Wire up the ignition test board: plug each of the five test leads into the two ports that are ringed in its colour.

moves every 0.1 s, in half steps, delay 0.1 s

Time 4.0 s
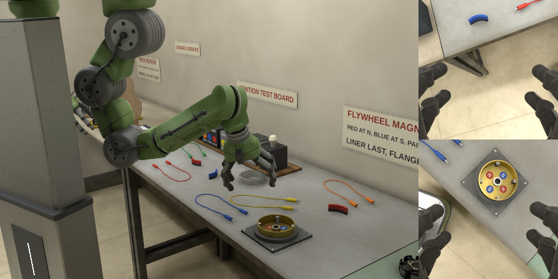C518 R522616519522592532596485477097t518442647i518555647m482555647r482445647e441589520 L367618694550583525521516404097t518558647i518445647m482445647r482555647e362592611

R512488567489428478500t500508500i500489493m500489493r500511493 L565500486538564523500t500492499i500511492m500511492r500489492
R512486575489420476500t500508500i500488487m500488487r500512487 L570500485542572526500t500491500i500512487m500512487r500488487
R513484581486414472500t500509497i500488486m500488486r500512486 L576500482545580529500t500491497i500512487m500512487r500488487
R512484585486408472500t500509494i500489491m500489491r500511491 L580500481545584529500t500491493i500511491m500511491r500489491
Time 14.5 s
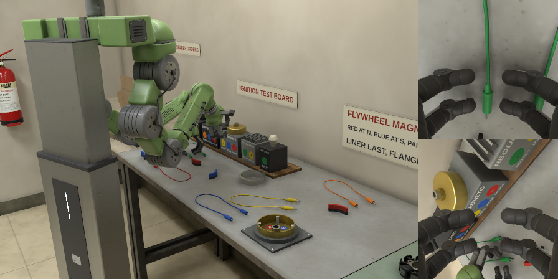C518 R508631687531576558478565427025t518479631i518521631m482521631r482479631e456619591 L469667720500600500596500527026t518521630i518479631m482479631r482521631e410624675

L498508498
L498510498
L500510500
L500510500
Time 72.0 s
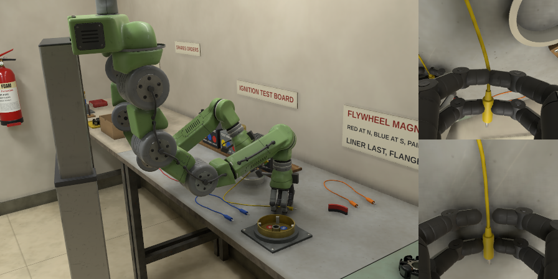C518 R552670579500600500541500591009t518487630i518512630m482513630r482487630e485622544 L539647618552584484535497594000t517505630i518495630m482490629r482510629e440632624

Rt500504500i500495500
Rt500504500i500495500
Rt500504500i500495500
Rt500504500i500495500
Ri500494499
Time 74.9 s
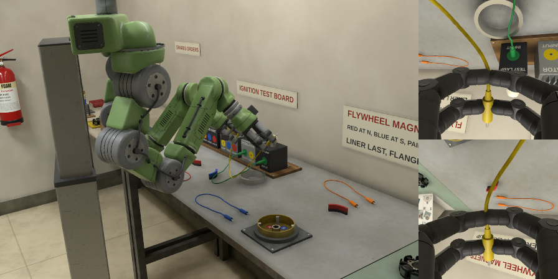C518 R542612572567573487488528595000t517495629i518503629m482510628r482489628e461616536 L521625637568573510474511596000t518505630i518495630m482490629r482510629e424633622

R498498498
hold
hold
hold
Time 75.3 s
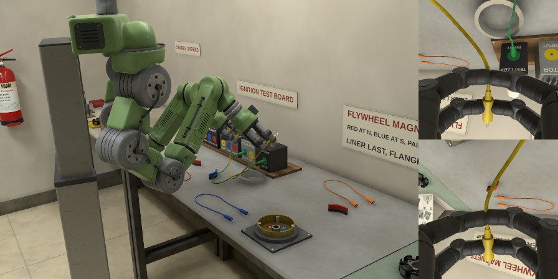C518 R542612572567573487488528595000t517495629i518503629m482510628r482489628e461616536 L521625637568573510474511596000t518505630i518495630m482490629r482510629e424633622

hold
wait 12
B499504508
B498513524
B496523543
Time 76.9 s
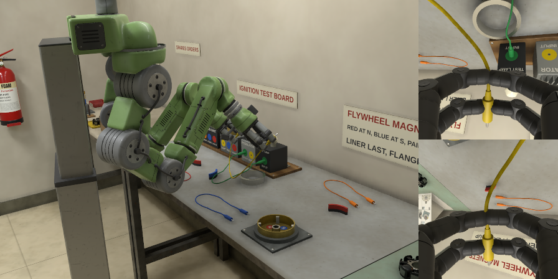C518 R541613575567573488487527595000t517495629i518503629m482510628r482489628e461616537 L520625639567573511473511596000t518505630i518495630m482490629r482510629e424633623

B495530555
B494533559
B495531555
B496523542
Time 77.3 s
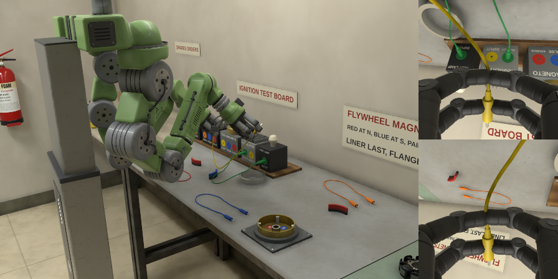C518 R532612607568573499472528592000t517495629i518503629m482510628r482489628e460616554 L501625666565573521458511590000t518505630i518495630m482490629r482510629e410633633

B498512524
hold
hold
hold
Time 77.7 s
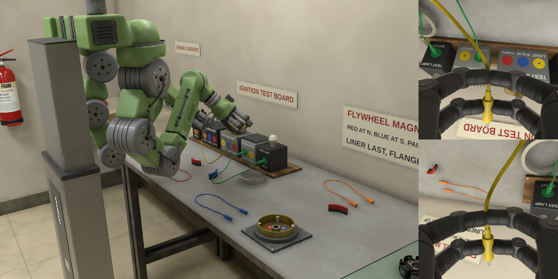C518 R527612617568573503466528590000t517495629i518503629m482510628r482489628e458616563 L492625675564573525453511587000t517505630i518495630m482490629r482510629e402633638

hold
hold
hold
hold
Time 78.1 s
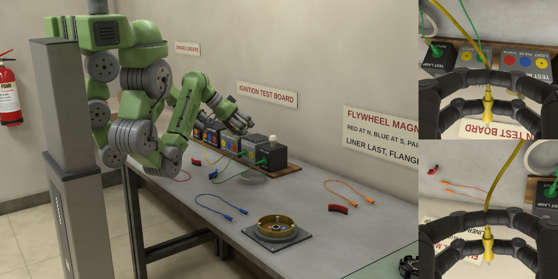C518 R528612617568573503466528590000t517495629i518503629m482510628r482489628e458616562 L493625674564573525452511587000t517505630i518495630m482490629r482510629e402633638

hold
hold
hold
hold
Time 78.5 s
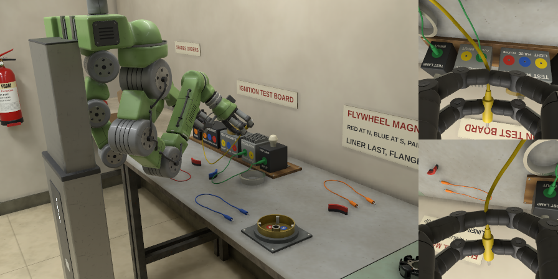C518 R528612617568573503466528590000t517495629i518503629m482510628r482489628e458616563 L493625674564573525452511587000t517505630i518495630m482490629r482510629e402633638

Lr500465467
hold
hold
hold
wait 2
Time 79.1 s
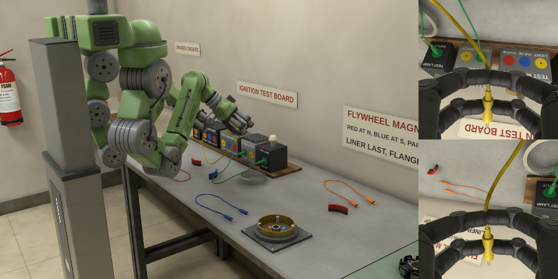C518 R528612617568573503466528590000t517495629i518503629m482510628r482489628e458616562 L493625674564573525452511587000t518505630i518495630m482490629r482510629e402633638

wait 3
R498500500 L498500500
R498514509509494506500 L497510513493502506500
R497532517519488512500 L496526529486504513500
R500552529530482516500 L497550554474506524500
R500564537537478521500 L495568575464508532500
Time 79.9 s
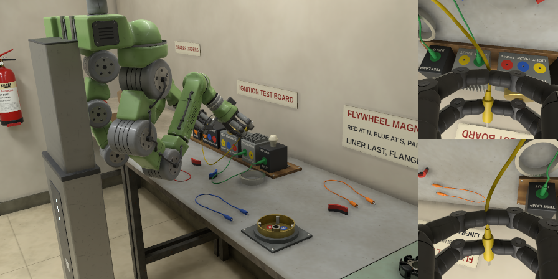C518 R527616619564576511461520590000t517495629i518503629m482510628r482489628e458618561 L492628677561577521453513587000t518505630i518495630m482490629r482510629e405632639

R500568541539476522500 L494578587458508535500
R498562537539476518500 L495580591458510535500
R497538523527484513500 L499580592458510535500
R496516509513492505500 L503576589460510535500
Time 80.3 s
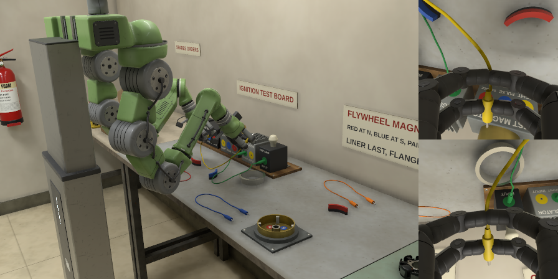C518 R527630628549577541446490584000t517495629i518503629m482510628r482489628e455627556 L491644694540591493454527585000t518505630i518495630m482490629r482510629e419628654

R497504503504498501500 L507558572469506527500
R498502498502500500500 L513538550481504516500
L514518526493502508500
L510504508
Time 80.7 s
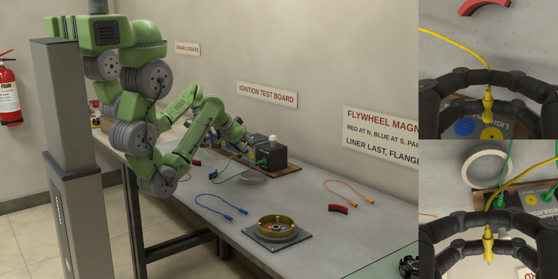C518 R527632630546575547444483581000t517495629i518503629m482510628r482489628e454628554 L493657710521592468452538579000t518505630i518495630m482490629r482510629e431618673

L504498499
hold
L500500498
hold
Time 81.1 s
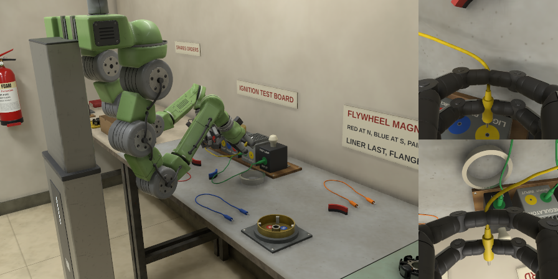C518 R527632630546575547444483581000t517495629i518503629m482510628r482489628e454628554 L494658711520593468452537579000t518505630i518495630m482490629r482510629e433617674

hold
L500498498
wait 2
L500498498
hold
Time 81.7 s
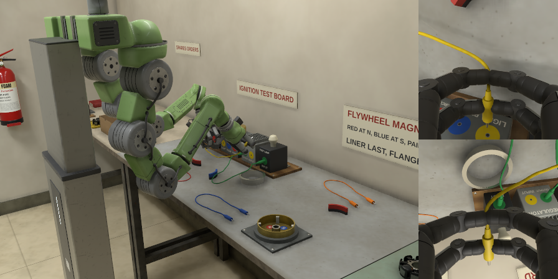C518 R527632630546575547444483581000t517495629i518503629m482510628r482489628e454628554 L494658711520593468452537579000t518505630i518495630m482490629r482510629e433617674

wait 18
L500498498
L504498501
L507500505
L507500505
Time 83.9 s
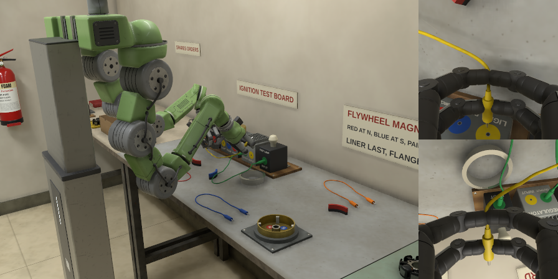C518 R527632630546575547444483581000t517495629i518503629m482510628r482489628e454628554 L495658712520593468452537579000t518505630i518495630m482490629r482510629e433617674

L507498505
L509498504500500500500
L509498504
L507498503
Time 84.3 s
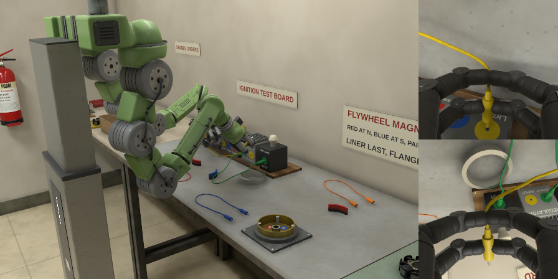C518 R527632630546575547444483581000t517495629i518503629m482510628r482489628e454628554 L497658713520593468452537579000t518505630i518495630m482490629r482510629e435616676

L507496505
L507498505
L509498504i500536461m500535467
L509498504
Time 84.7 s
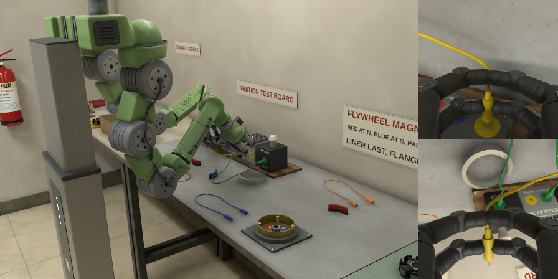C518 R527632630546575547444483581000t517495629i518503629m482510628r482489628e454628554 L499658714519593468452538579000t518505630i518495630m482490629r482510629e436615677

L511498506
L511498506
L511498506
L514498507
